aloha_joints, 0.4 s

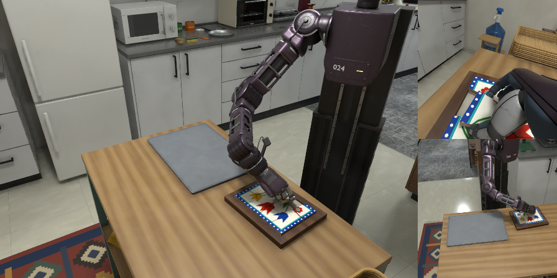R joints 35 28 -47 73 90 -70 -36, 433 -37 53, -46 22 -86, 43 90 0, 30, tips 12 10 104, 12 67 106, 6 38 53, -8 35 47, -18 35 43. Torso joints 776. Base. Camera 1174 198 683, -71 -49 -50, -56 83 -2
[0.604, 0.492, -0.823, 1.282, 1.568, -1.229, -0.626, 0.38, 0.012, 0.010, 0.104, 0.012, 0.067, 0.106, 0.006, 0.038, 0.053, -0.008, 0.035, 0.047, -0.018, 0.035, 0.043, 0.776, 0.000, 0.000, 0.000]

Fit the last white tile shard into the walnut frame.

[0.694, 0.446, -0.981, 1.218, 1.643, -1.236, -0.715, 0.19, 0.014, 0.020, 0.104, 0.013, 0.056, 0.105, 0.006, 0.038, 0.053, -0.008, 0.034, 0.048, -0.018, 0.035, 0.043, 0.776, 0.000, 0.000, 0.000]
